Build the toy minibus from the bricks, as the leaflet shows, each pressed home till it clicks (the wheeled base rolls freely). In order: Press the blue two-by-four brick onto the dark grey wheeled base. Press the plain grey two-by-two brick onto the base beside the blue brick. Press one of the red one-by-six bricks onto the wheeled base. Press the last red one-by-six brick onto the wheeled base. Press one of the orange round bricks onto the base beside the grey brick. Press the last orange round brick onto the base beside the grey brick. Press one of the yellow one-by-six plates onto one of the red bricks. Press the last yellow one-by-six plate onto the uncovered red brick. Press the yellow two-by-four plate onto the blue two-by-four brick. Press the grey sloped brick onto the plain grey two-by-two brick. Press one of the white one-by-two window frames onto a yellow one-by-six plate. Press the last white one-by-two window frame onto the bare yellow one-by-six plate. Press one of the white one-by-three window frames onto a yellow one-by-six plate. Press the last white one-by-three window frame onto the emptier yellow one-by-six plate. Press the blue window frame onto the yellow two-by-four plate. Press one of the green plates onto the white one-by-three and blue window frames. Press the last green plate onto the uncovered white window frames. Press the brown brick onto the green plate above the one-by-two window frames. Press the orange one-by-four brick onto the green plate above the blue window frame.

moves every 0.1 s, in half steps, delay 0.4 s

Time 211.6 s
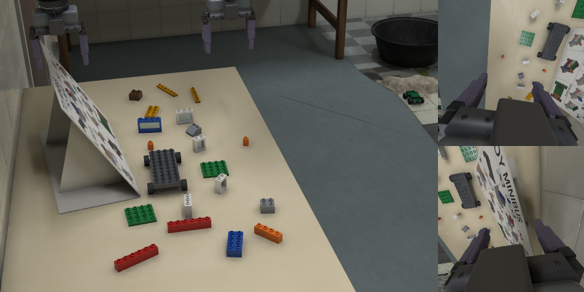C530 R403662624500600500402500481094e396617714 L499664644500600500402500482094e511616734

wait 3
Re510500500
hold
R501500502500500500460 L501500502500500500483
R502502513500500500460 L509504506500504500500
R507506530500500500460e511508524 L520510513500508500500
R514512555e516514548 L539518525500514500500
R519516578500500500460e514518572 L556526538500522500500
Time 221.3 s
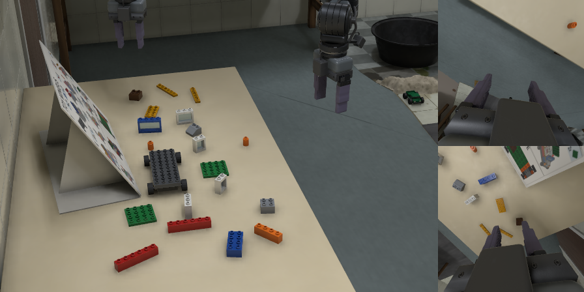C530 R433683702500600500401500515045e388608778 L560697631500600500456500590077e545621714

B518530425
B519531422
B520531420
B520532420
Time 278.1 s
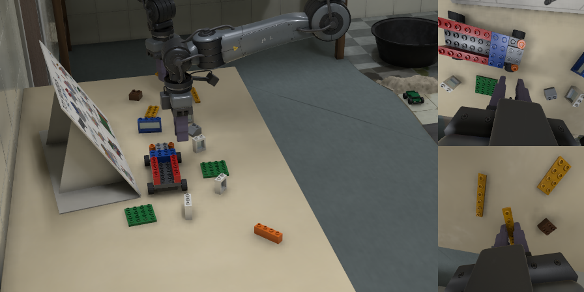C530 R452721729500600500419500441015e392606756 L471717633500600500477500597023e559643642

R513498395500512500500 L585498506500474500500
R513498395499512498500 L574498505499478498500
R512498396500510500500 L552498503499486498500
R510498397500510500500 L531500501500492500500
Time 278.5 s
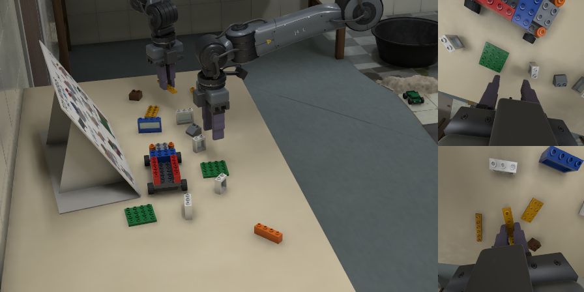C530 R455718706500600500414500449015e395613751 L491716635500600500457500590045e578638646

R512496396500512500500 L514500502
R510496397500512500500 L501500502500498500500
R510496394500512500500 L499500498
R509496393500510500500
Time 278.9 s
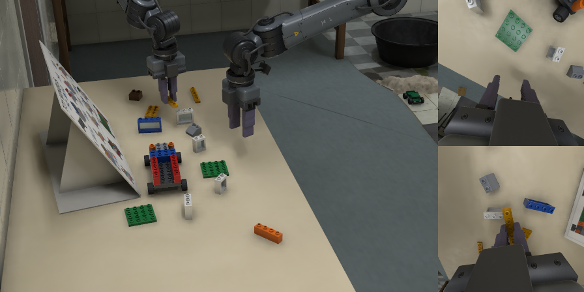C530 R458717683500600500410500457015e407625747 L507715636500600500443500582045e592631651

R512496393498510501500
R510496394498512501500
R512498396500512500500
R513498395500510500500
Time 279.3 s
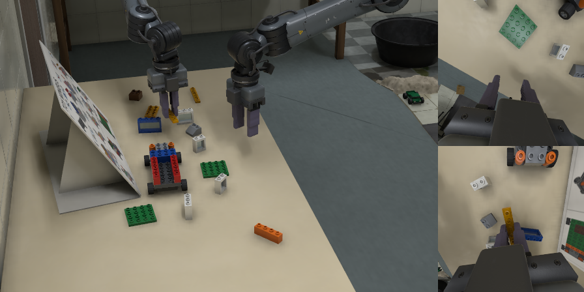C530 R460717660501600500406501465015e426637738 L509715636500600500441500581045e593630652

R512496396498510501500
R510496397498512501500
R510498404500512500500
R510500417500510500500
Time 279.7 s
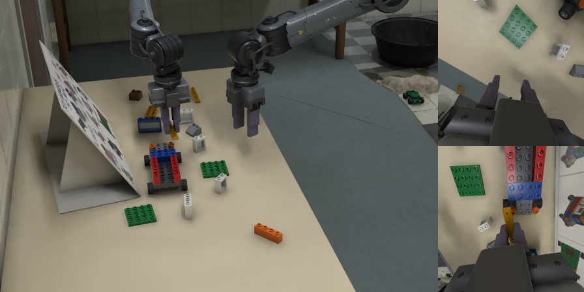C530 R463716637501600500404501473015e438643719 L509715636500600500441500581045e593630652

R505508446
R502518476
R501514494
hold
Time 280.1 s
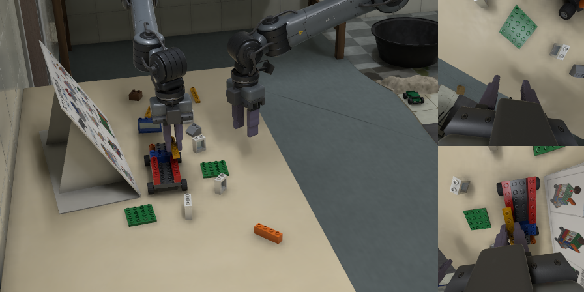C530 R465716614500600500402500482015e442643698 L509715636500600500441500581045e593630652

R500500500
hold
hold
R499506498500502500500
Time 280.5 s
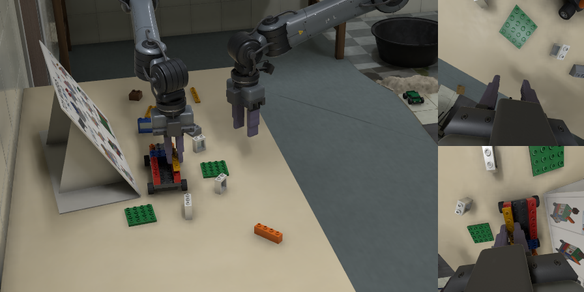C530 R466718607500600500401500484015e443642690 L509715636500600500441500581045e593630652

R499512496
R500510497500502500500
R502506499
R500506500
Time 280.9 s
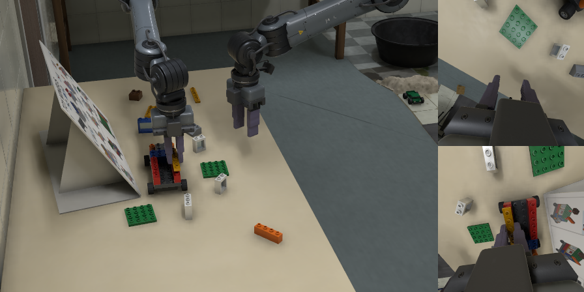C530 R466718607500600500401500484015e443642690 L509715636500600500441500581045e593630652

R500508503
R498512507
R498518511503500500500
R498526514
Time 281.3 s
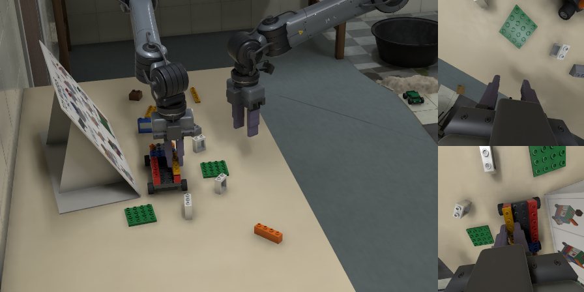C530 R466720606500600500401500485015e442642689 L509715636500600500441500581045e593630652

R497528512
R498526514
hold
hold
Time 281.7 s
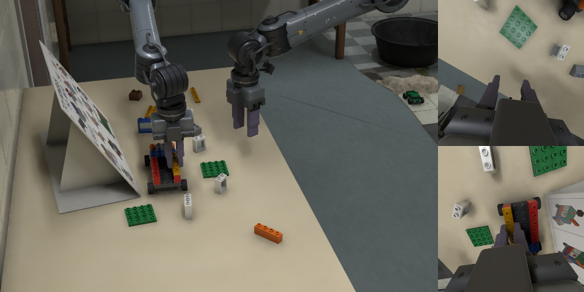C530 R466721606500600500401500486015e442642689 L509715636500600500441500581045e593630652

hold
R499516508
R500506503500500500510
R498504501500500500509
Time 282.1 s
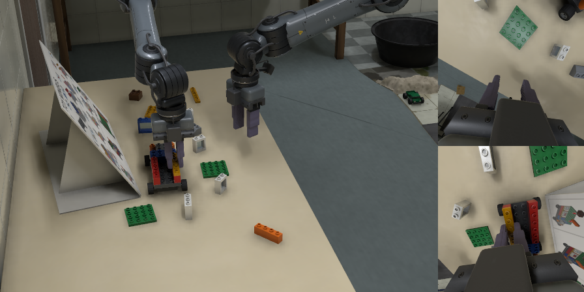C530 R466721606500600500401500486015e442641689 L509715636500600500441500581045e593630652

hold
hold
R500502503
hold
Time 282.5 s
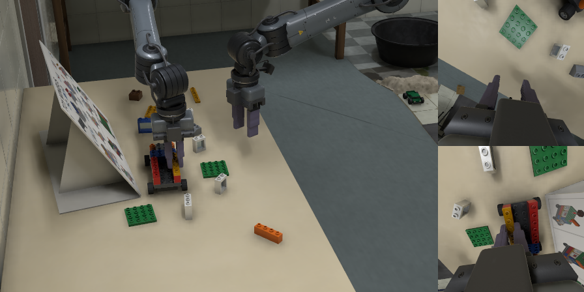C530 R466721606500600500401500486015e442642689 L509715636500600500441500581045e593630652

R500498500
R500488500
R501476504500500500506
R503468528
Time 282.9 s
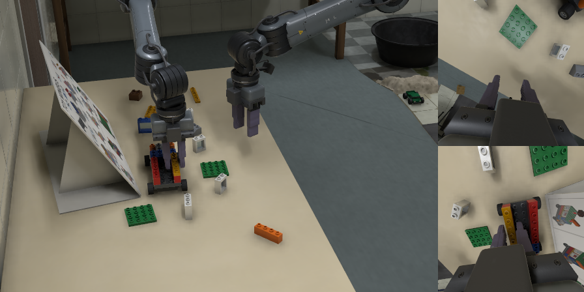C530 R466721606500600500401500486024e442642689 L509715636500600500441500581045e593630652

R502468556500498500500
R504484582
R505500596
R507508602
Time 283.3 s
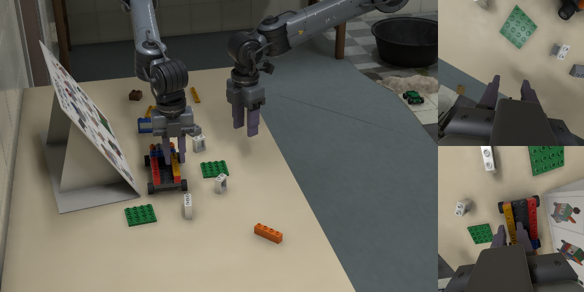C530 R466717607500600500401500485024e443642690 L509715636500600500441500581045e593630652

R507508602500498500500
R507506602
R504506602
R506508601
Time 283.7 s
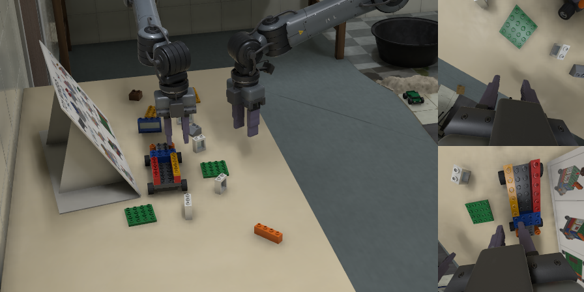C530 R467715626500600500401500485030e442644707 L509715636500600500441500581045e593630652

R506508601502498499500
R506506601e433470548
R507506602500498500500e421466532
R505508599
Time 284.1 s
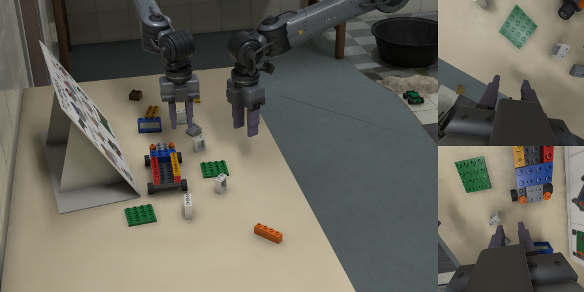C530 R468716648500600499401500484030e434641726 L509715636500600500441500581045e593630652

R508508600500498500500
R508506600
R506506601
R507508602502498499500
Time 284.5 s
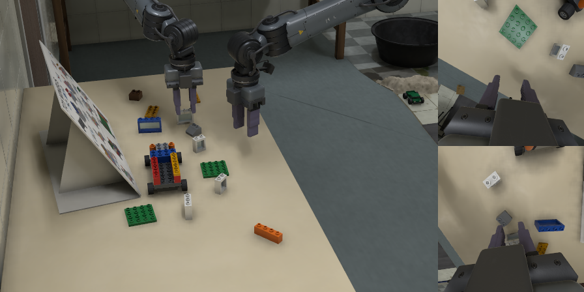C530 R470717671500600500402500482030e419635737 L509715636500600500441500581045e593630652

R508508604
R508506604
R504506602
R506506594500498500500
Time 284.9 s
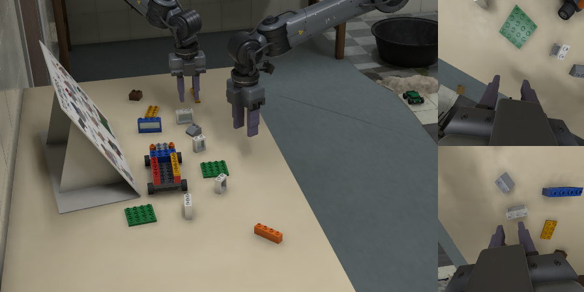C530 R471719693500600499402500481030e402627736 L509715636500600500441500581045e593630652

R507504582e505504496
R506502558e509504508
R501502534e511500522
R502502519e509498518
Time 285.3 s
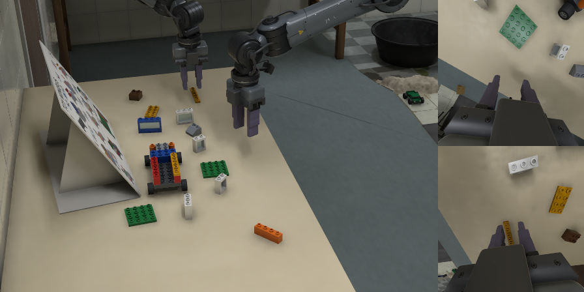C530 R472720715500600500402500481030e396624734 L509715636500600500441500581045e593630652

hold
hold
R499500498
hold
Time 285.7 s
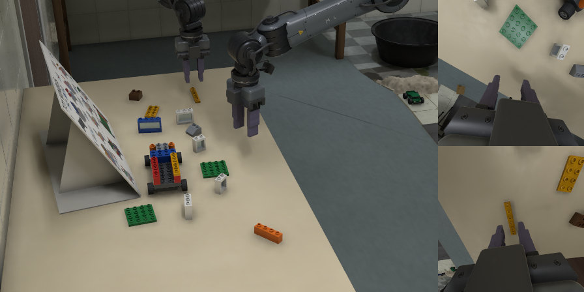C530 R474721727500600500402500480030e398624737 L509715636500600500441500581045e593630652

R500502500
R500512500
R500524500
R500540500
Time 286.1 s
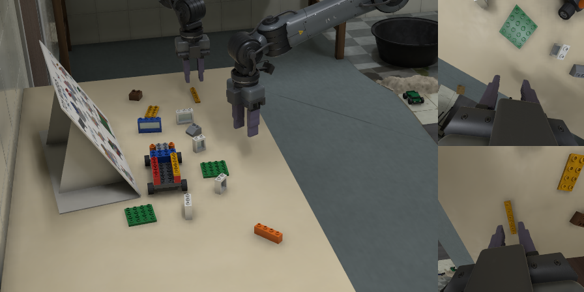C530 R473721726500600500402500480030e398624737 L509715636500600500441500581045e593630652

R500552500
R500546500
R501530502
R500516500
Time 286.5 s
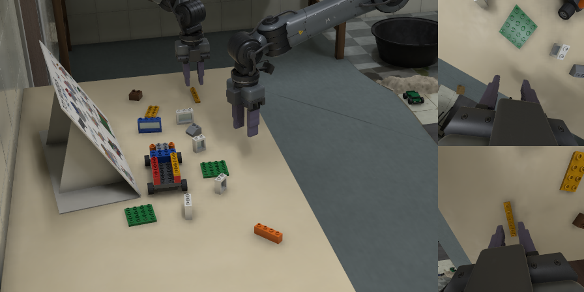C530 R473725726500600500402500480030e399624737 L509715636500600500441500581045e593630652

hold
hold
R500498500501500502470
hold
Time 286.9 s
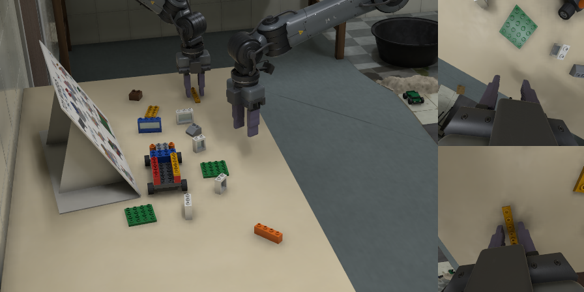C530 R473733727500600500402500480030e402626737 L509715636500600500441500581045e593630652

hold
hold
hold
hold
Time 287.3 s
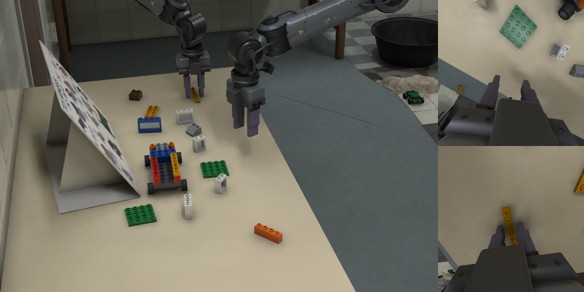C530 R473734726500600500402500480030e402627737 L509715636500600500441500581045e593630652

hold
hold
hold
hold
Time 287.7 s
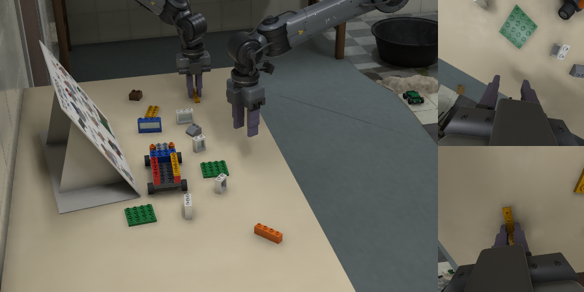C530 R473734726500600500402500480015e403627737 L509715636500600500441500581045e593630652

R500488500
R500474497
R497454482
R492442463e472486489
R488454434e474488485
R485474411e483492490
R487484400500502500500e494496499
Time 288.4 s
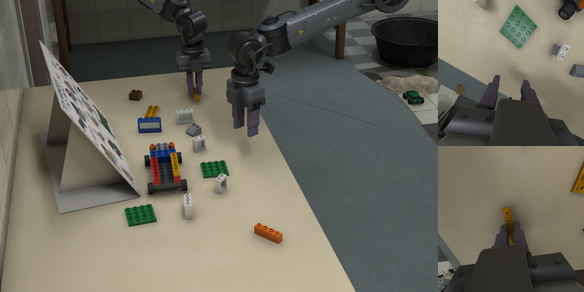C530 R474731726500600500402500480015e402626737 L509715636500600500441500581045e593630652

R487488400
R484490399
R484490399499502498500
R484488399
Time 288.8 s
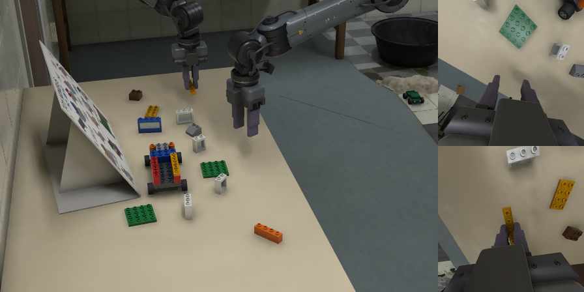C530 R471721713500600500402500480015e397624735 L509715636500600500441500581045e593630652

R481488399
R483490398
R483490398 L500500500
R481488399500502503500
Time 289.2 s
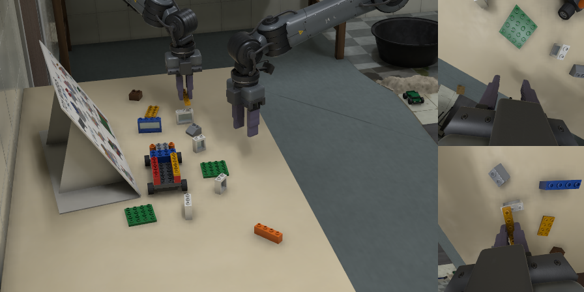C530 R468719691500600500402500481015e401625739 L509715636500600500441500581045e593630652

R480488397
R483488398500502500500
R483488398
R482490400
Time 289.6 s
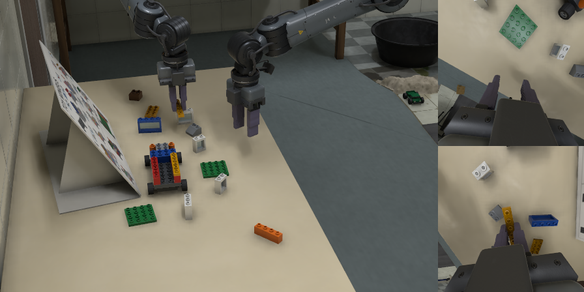C530 R465716669501600500402501482015e418634739 L509715636500600500441500581045e593630652

R481488399
R483488398498502501500
R486488398
R484488399
